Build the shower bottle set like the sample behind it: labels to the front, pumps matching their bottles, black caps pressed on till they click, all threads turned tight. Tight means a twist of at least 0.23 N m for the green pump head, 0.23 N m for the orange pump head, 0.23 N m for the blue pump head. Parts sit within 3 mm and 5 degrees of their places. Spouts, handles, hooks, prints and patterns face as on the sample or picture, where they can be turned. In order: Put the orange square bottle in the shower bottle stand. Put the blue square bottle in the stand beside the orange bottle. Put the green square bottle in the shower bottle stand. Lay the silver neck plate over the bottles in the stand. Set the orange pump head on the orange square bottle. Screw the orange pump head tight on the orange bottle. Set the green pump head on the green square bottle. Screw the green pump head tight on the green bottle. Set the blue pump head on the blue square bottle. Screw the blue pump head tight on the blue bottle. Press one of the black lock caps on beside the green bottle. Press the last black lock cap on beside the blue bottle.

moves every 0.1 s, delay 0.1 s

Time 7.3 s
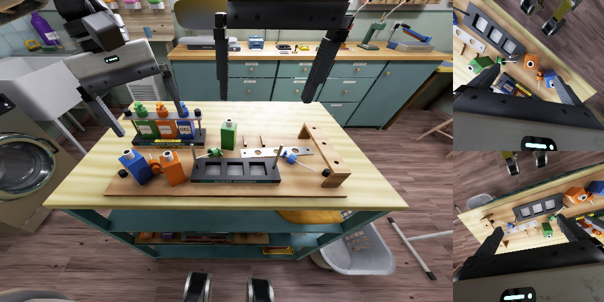C546 R513527304500600500400500509110e581484281 L462545314517598493410512459110e390513287 E505546

L502496501503498508500e510482502
L501497501503498507500e508485501
L500497501503498506500
L500497501503498505500e505488499
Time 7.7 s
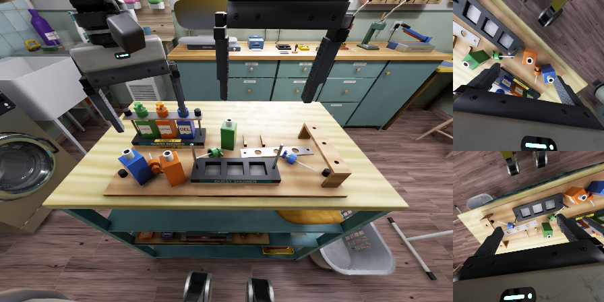C546 R513527304500600500400500509110e581484281 L463544314504600498410503456110e396504288 E505546

L500499501502499504500
L500499500
hold
L500499500500499500500
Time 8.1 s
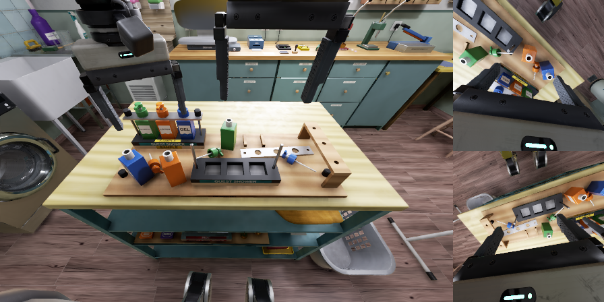C546 R513527304500600500400500509110e581484281 L463543315500600500411500455110e397502288 E505546

hold
hold
hold
R511502499500504500500 L500513500500501500460
R524504499500509500500 L500526500e497507501
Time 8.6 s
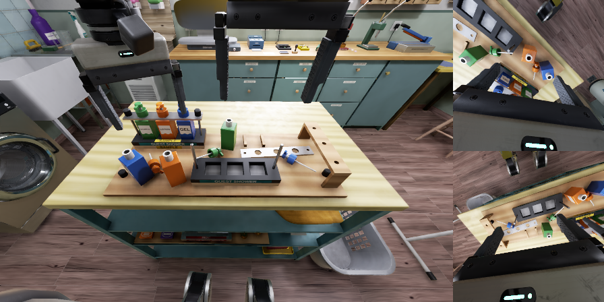C546 R514527304500600500400500509110e582485280 L463543315500600500411500455110e397503288 E505546

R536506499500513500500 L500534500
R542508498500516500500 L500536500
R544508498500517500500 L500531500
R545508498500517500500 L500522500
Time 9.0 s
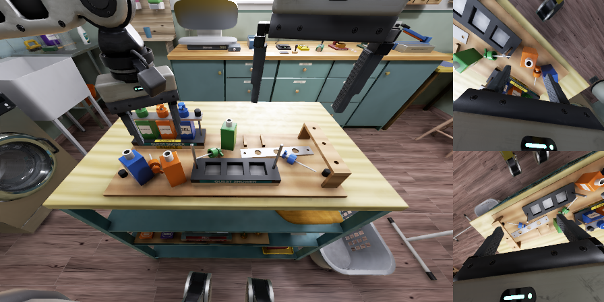C546 R530530303500600500405499530110e597489273 L463558315500600500411500455070e395508289 E505546

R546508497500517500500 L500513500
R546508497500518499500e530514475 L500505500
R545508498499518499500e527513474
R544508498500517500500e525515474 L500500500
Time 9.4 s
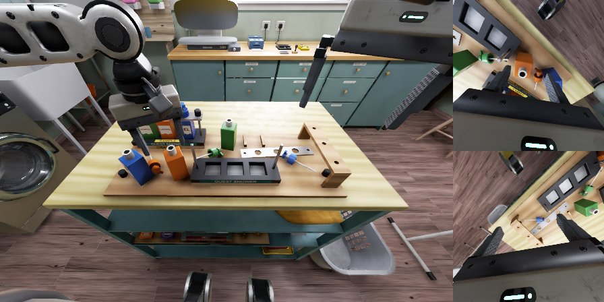C546 R548533302500600500414499551110e608494265 L463563315500600500411500455070e395509290 E505546

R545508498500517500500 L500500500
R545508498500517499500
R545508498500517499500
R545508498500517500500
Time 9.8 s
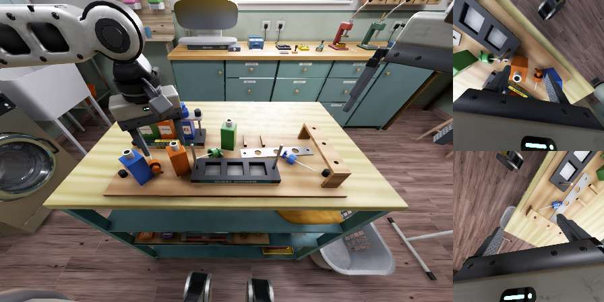C546 R567537301500600500431499572110e618502254 L463563315500600500411500455070e395510290 E505546

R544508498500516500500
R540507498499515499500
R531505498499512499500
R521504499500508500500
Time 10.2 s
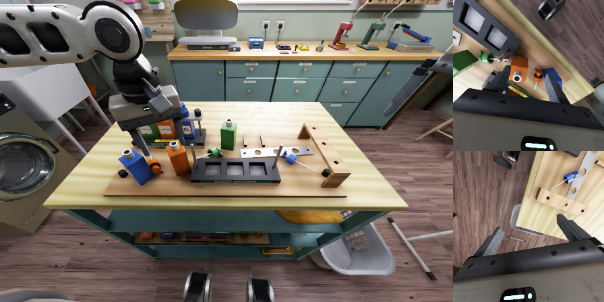C546 R588541300500600500453500588110e625512243 L463563315500600500411500455070e395510290 E505546

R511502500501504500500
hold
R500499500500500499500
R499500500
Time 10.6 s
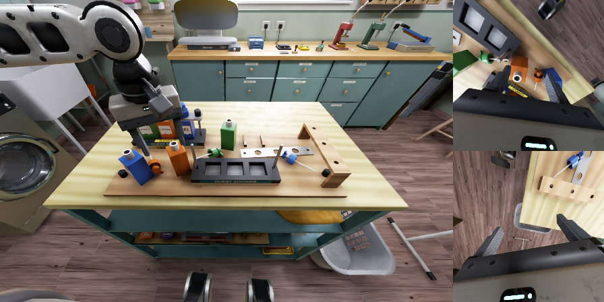C546 R592541300499600500458499591110e626514242 L463563315500600500411500455070e395509290 E505546

L500500501
R500500500 L502500509500499500500
L503500518
L503500520500499500500
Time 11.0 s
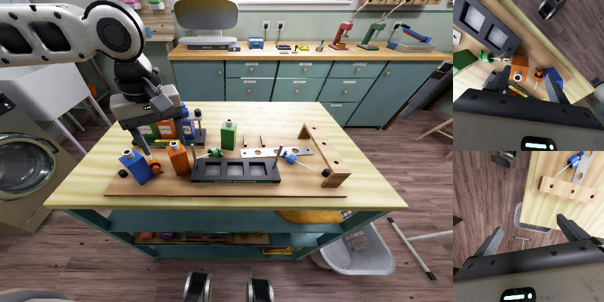C546 R592541300500600500458500591110e626514242 L463563316500600500411500455070e396510290 E505546

L503499517501498500500
L502499511
L501500505
hold
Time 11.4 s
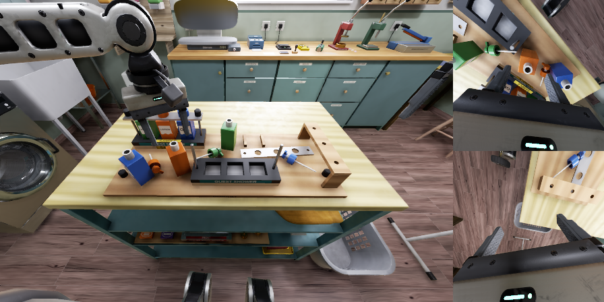C546 R592541300500600500457500591110e626514242 L464563324500600500412500453070e399510293 E505546

L500500500
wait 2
L500513500
L500526499e500507502
Re500497497 L499531499499499500500
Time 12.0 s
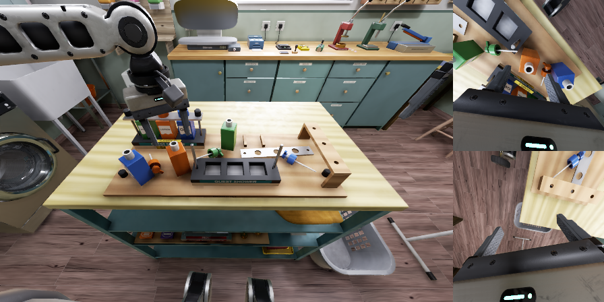C546 R592541300500600500457500590110e626514242 L464567324500600500412500453070e399511294 E505546

L500528500
L500522500500500500500
L500515500
L500508500
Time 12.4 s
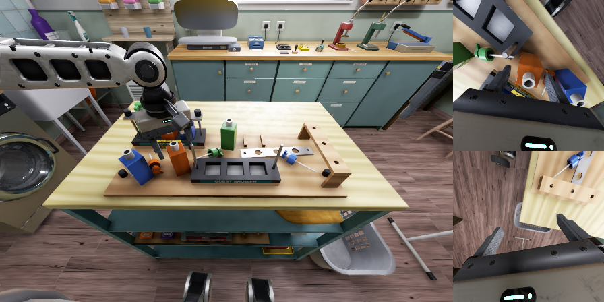C546 R592541300500600500457500590110e626512241 L464577324500600500412500452070e399515295 E505546

L500503500
hold
L500500500500500500471
hold
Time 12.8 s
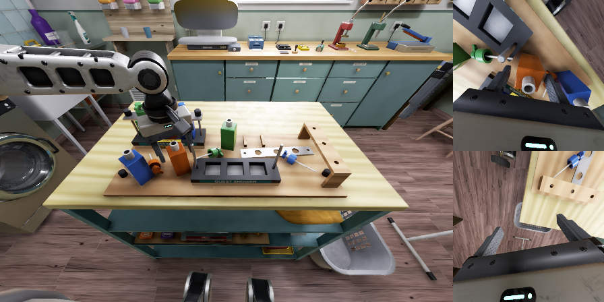C546 R592541300500600500457500590110e626512242 L464579323500600500412500452070e399516295 E505546

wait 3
L500500500500500500495
hold
hold
L500488500
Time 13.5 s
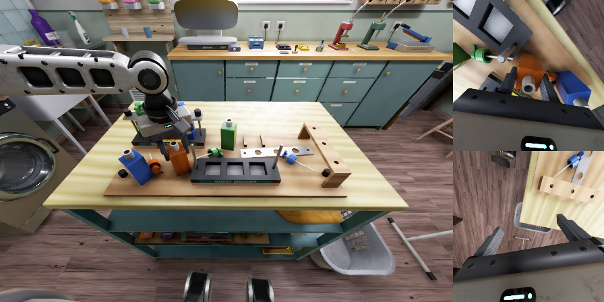C546 R592541300500600500457500590110e626513242 L464579324500600500412500452045e399516295 E505546

L500474500
L500460500
L500451500e502478494
L501446500500501500500
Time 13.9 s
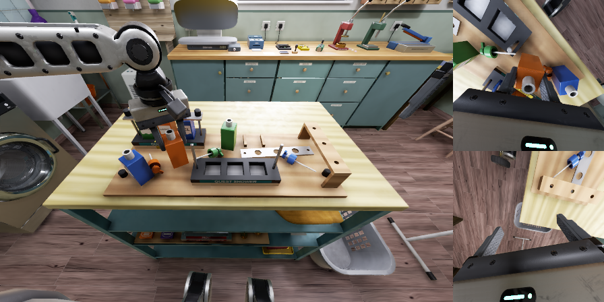C546 R592541300500600500457500591110e626512241 L464567323500600500412500452045e398512294 E505546

L504447500500505500500
L511456499500516500500
L519465498500526500500
L523477497500532501500
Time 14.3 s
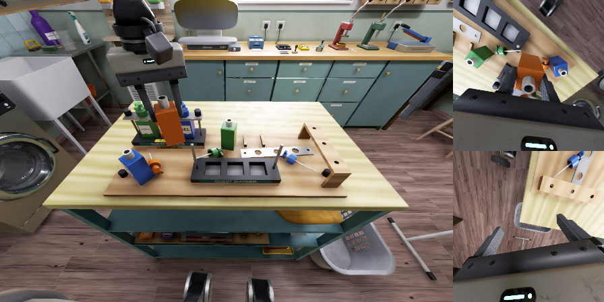C546 R592541300500600500457500591110e626512242 L469544323500600500404500473045e404502294 E505546

L524487497500534500500e520493509
L524494497500535500500e518496509
L524496497501535500500e519499510
L524498497500535500500e519501510
